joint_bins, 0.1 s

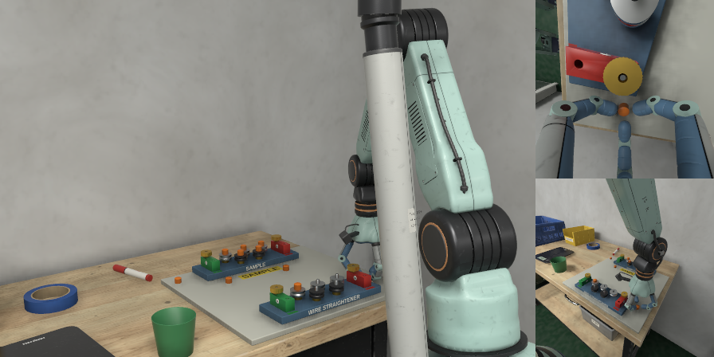R joints 21 13 129 5 31 -7, 324 -128 23, -1 0 -100, 95 -31 -1, 25, tips 0 -20 133, 18 10 133, -18 10 133. Torso joints 271. Base. Camera -599 803 509, 80 -57 -19, -58 -81 -2

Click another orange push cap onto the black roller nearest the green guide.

128 129 128 128 127 128 44 128 128 128 128 128 128 128 128 128 128 128 128 128
